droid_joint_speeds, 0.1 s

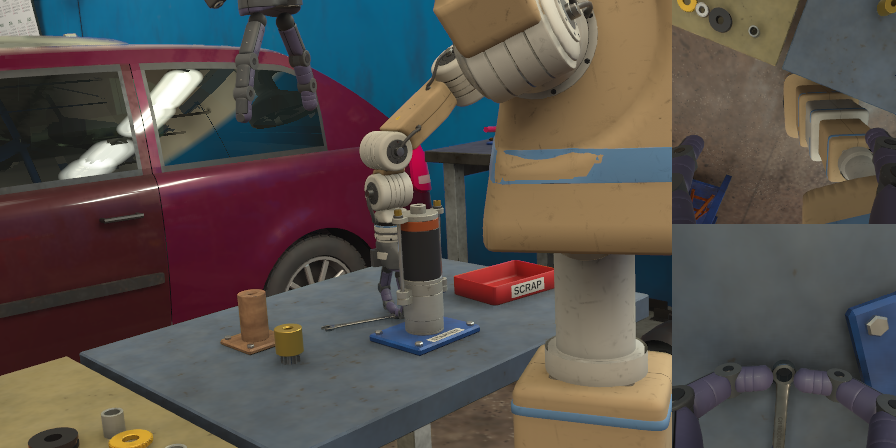R joints 84 31 -124 82 -52 -1 10, 398 -297 0, 0 0 -100, -69 72 0, 14, tips 0 -16 127, 0 15 126. L joints 159 29 -122 115 -71 54 -101, 301 239 426, 0 0 -100, 0 -100 0, 126, tips 0 75 146, 0 -74 147. Torso joints 562. Base. Camera -158 1050 470, 43 -88 -19, -90 -43 -7

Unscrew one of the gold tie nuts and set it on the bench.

[0.17, 0.11, 0.06, 0.25, -0.15, -0.01, 0.09, 0.77, 0.000, 0.000, 0.000, 0.000, 0.000, 0.000, 0.00, 0.00, 0.00, 0.00, 0.00, 0.00, 0.00, 0.00, 0.000, 0.000, 0.000, 0.000, 0.000, 0.000, 0.000, 0.000, 0.000, 0.00]
